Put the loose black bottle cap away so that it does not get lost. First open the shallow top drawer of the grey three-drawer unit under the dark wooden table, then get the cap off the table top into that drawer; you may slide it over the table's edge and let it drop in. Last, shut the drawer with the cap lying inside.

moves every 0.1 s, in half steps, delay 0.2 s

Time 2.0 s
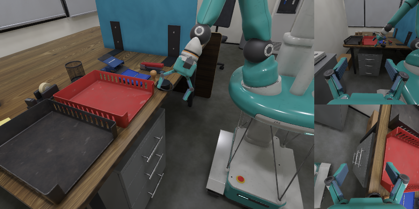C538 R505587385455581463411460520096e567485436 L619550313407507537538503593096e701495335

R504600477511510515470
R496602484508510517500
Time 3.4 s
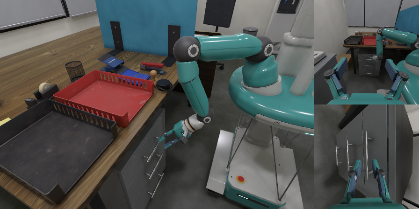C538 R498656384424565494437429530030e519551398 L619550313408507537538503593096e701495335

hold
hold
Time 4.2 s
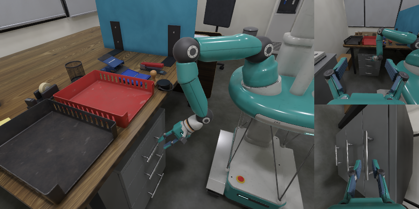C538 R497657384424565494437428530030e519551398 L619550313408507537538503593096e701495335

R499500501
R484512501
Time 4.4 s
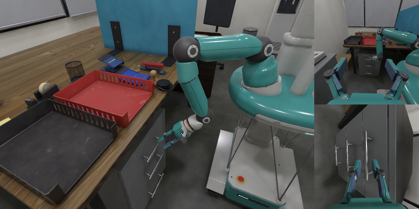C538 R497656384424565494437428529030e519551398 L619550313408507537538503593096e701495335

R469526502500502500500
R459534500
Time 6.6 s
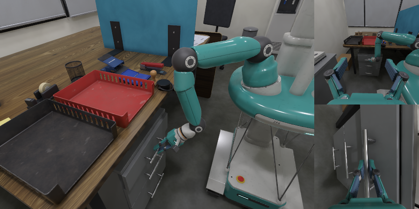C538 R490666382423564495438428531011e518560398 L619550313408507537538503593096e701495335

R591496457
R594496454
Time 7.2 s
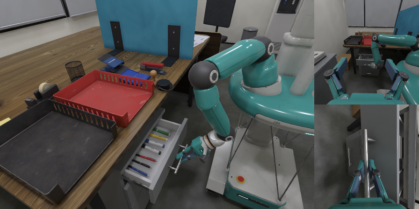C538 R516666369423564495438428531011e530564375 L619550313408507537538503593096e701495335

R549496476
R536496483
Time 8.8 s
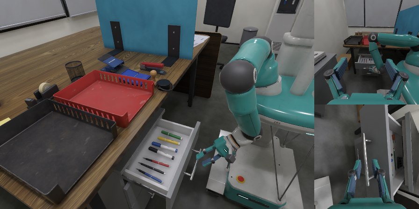C538 R539656360426567492436434539030e549556357 L619550313408507537538503593096e701495335

R481418512478528485500
R465418521482530487513
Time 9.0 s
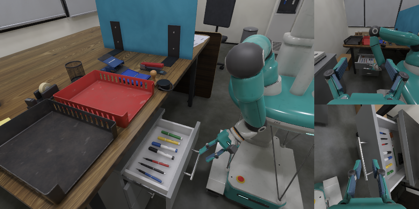C538 R541647360429570491437442551030e551545358 L619550313408507538538503593096e701495335

R452418534485532487500
R443418542488532490526
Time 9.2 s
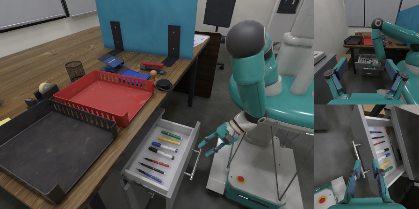C538 R539641361431572492439448559030e550533363 L619550313408507538538503593096e701495335

R436422551489530491500
R434426555490528490530
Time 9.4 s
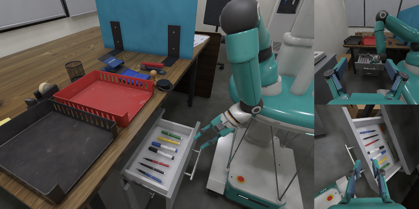C538 R534632365434575496444455569031e547521373 L619550313408507538538503593096e701495335

R435428563490526490500
R438430566488524492518
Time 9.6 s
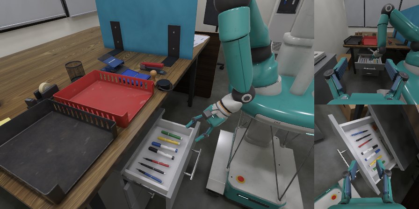C538 R526622371438578501452461578059e545511385 L619550313408507538538503593096e701495335

R442432570486524494500
R446432572483522494522
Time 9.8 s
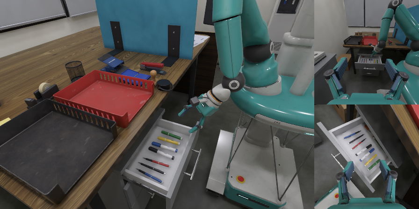C538 R519615378441581503458466584071e545503399 L619550313408507538538503593096e701495335

R449432574480522496500
R455432577477522499500
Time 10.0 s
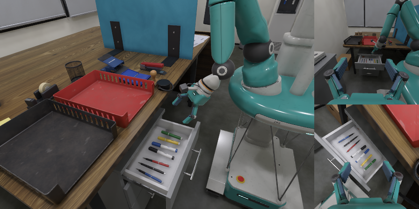C538 R513608385443582503465472589085e548497411 L619550313408507538538503593096e701495335

R460432581477522502500
R466436586476522503500
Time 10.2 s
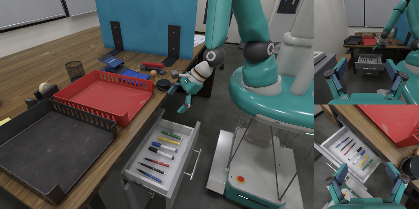C538 R508601394444583501471480594096e553491423 L619550313408507538538503593096e701495335

R474446592479524506500
R481458597481524506500
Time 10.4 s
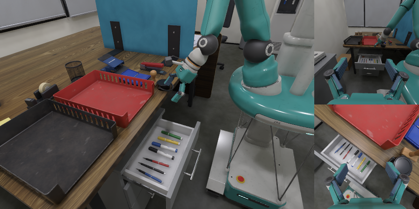C538 R505596400444583499477486596096e561487432 L619550313408507538538503593096e701495335

R489478589488524505500
R494492576494522503500
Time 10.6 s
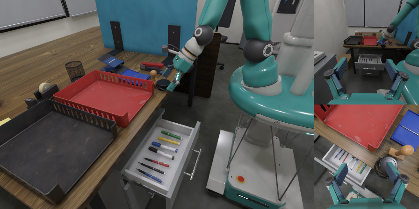C538 R502590410442582496486494599096e569484438 L619550313408507538538503593096e701495335

R496502555499516501500
R499504537500512500500
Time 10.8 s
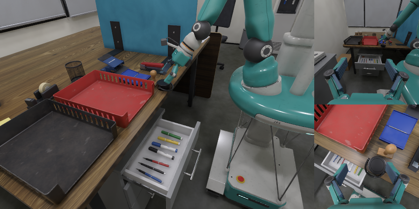C538 R500587421440580498496500600096e575483439 L620550313408507538538503593096e701495335

R501504521
hold
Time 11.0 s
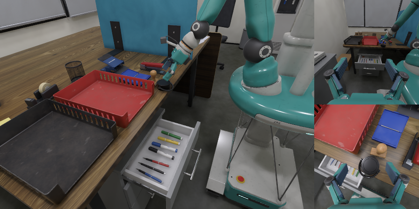C538 R500588427440580500501500600096e575483439 L619550313408507537538503593096e701495335

hold
hold
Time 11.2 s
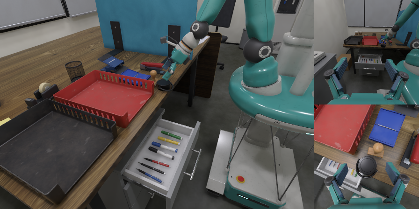C538 R500588428440580502503500600096e575483439 L619550313408507537538503593096e701495335

hold
R496520498
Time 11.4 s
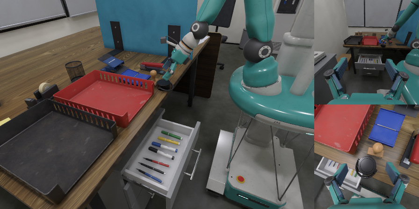C538 R500588428440580502503500600096e575483439 L619550313408507537538503593096e701495335

R493542495
R490554495
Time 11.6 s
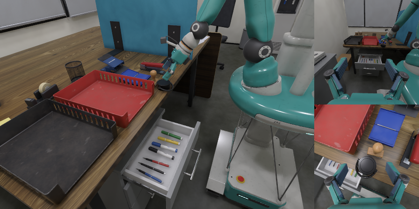C538 R500589428440580502503500600096e575483439 L620550313408507537538503593096e701495335

R492552497
R493540498
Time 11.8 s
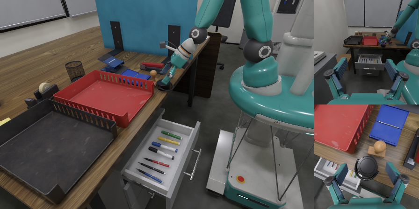C538 R499594428440580502503500600096e570484438 L619550313408507537538503593096e701495335

R494526500
R497512500
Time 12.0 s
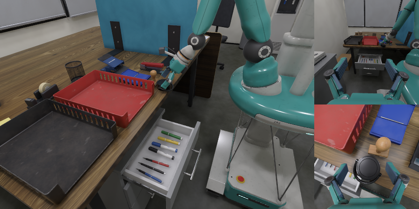C538 R498599428440580502503500600096e563487438 L619550313408507537538503593096e701495335

hold
hold
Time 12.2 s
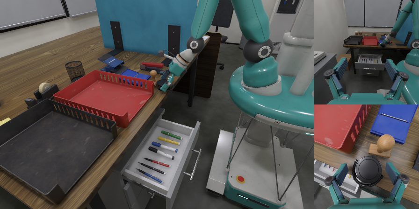C538 R498602427440580502503500600096e559489437 L619550313408507537538503593096e701495335

R501496501499500501460
R501498501499500501460
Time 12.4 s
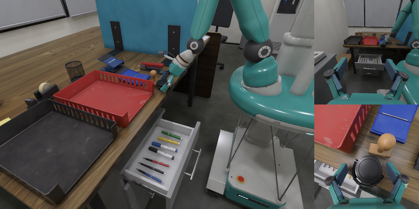C538 R498603427440580502503500600096e558490437 L619550313408507537538503593096e701495335

R500498500500500500460
R500498500501500499460
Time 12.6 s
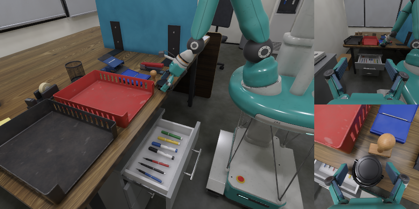C538 R498603427440580501503501600095e558489437 L619550313408507537538503593096e701495335

R500498500500500500460
R499498501500500500490
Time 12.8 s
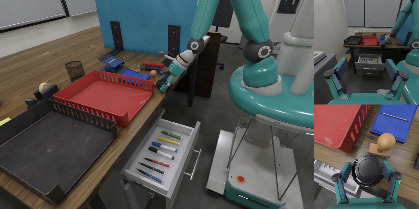C538 R498603427440580502503500600077e558490437 L619550313408507537538503593096e701495335

R499496501500500500490
R501480501501500501490
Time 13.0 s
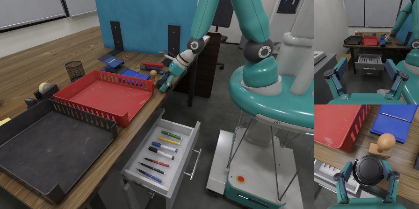C538 R498602427440580502503500600076e558489437 L620550313408507537538503593096e701495335

R504460499
R512446495
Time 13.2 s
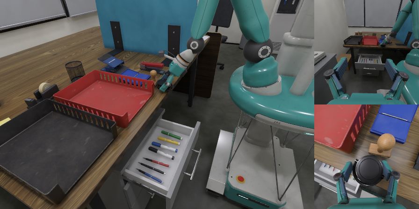C538 R498602427440580502503500600076e558489437 L619550313408507537538503593096e701495335

R517444492
R513464493
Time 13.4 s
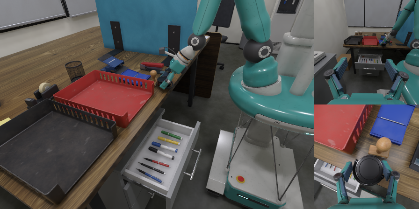C538 R498597427439580502503500600076e562487438 L619550313408507537538503593096e701495335

hold
hold
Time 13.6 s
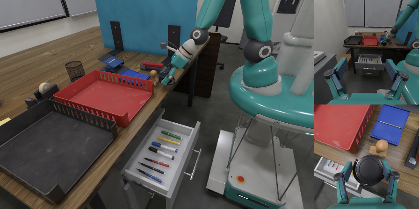C538 R500593427439580502503500600076e569485438 L619550313408507537538503593096e701495335

R499498501
R501496499499500499500
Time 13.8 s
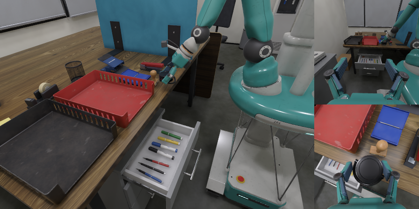C538 R500591426439580502503500600076e571484438 L620550313408507537538503593096e701495335

R501500483499496496500
R500506462496492493500
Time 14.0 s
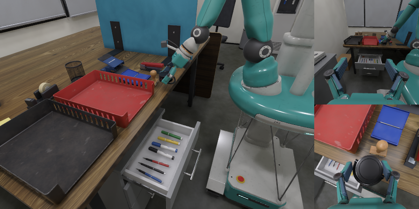C538 R500592426440580502503500600076e571484438 L619550313408507537538503593096e701495335

R504512436493488490500
R509514418492486491500
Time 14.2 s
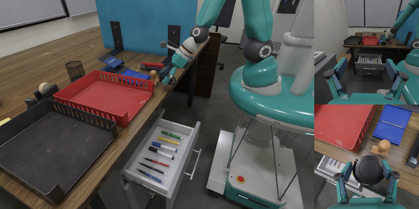C538 R500592424441581500501500600076e571484438 L620550313408507537538503593096e701495335

R516516406493484493500
R522522400495482494500
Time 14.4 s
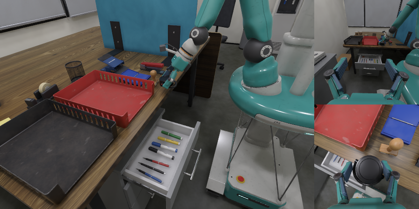C538 R501594416444583496497503600076e569485438 L619550313408507537538503593096e701495335

R525536403499482499500
R522550412504484502500
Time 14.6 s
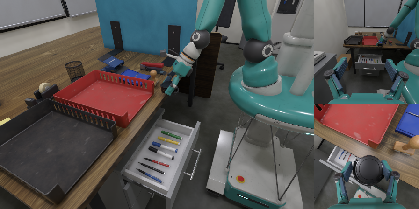C538 R503596406447584491491505599076e565486436 L619550313407507537538503593096e701495335

R516568426508484503500
R509582440510484505500
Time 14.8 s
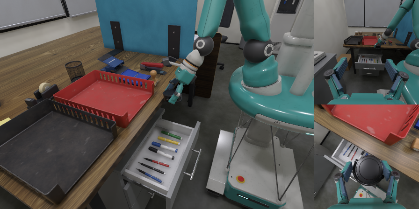C538 R505601396448584488485505599076e560488433 L620550313407507537538503593096e701495335

R505592452508482506500
R500596459504482507500
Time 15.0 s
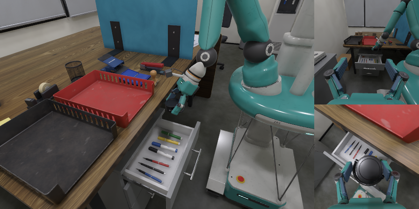C538 R506606390448584488481502598076e551492425 L620550313407507537538503593096e701495335

R491600467500482506500
R483600475496480504500
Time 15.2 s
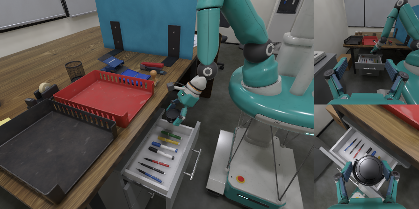C538 R507619383446584488473497596076e542500417 L619550313407507537538503593096e701495335

R474600486494478503500
R466596496493480504500
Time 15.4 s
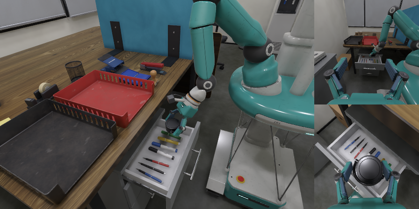C538 R506630380446583484467497594076e534510410 L619550313407507537538503593096e701495335

R464590506494484503500
R468582513496488501500
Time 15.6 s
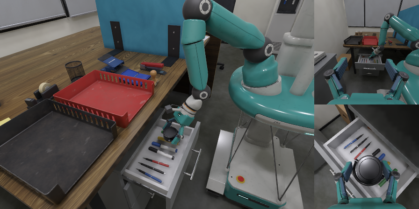C538 R503641378447582478459498591076e527521408 L619550313407507537538503593096e701495335

R475568515499492501500
R482554513499496501500
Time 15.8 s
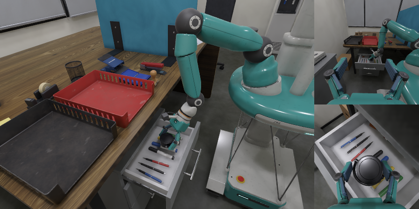C538 R499651379447581473454500589076e521531409 L619550313408507537538503593096e701495335

R490538510
R495524507
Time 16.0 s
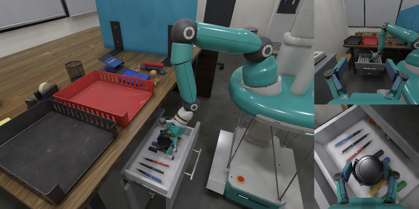C538 R497656380448580472453500588076e518539411 L619550313408507537538503593096e701495335

R498512504
R500504503500500500517
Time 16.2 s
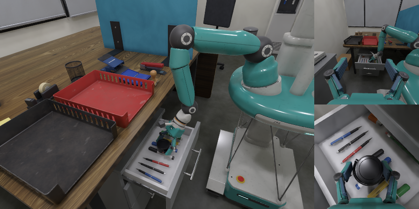C538 R496661381448580471452501588076e517544412 L619550313408507537538503593096e701495335

hold
hold
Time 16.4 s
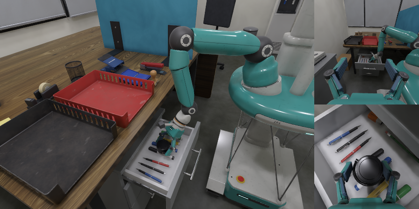C538 R496662381448580471452501588076e516546412 L620550313408507537538503593096e701495335

R500498500
hold
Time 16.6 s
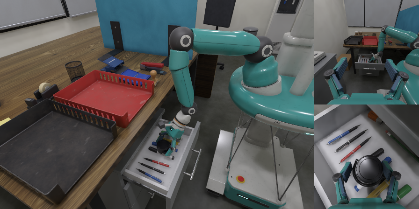C538 R496663381448580471452501588083e516546412 L619550313408507537538503593096e701495335

hold
hold
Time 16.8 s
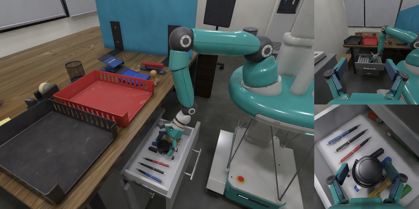C538 R496663381448580471452501588093e516546412 L619550313408507537538503593096e701495335

hold
R504478496
R510456493501500501500
R520434487503496506500
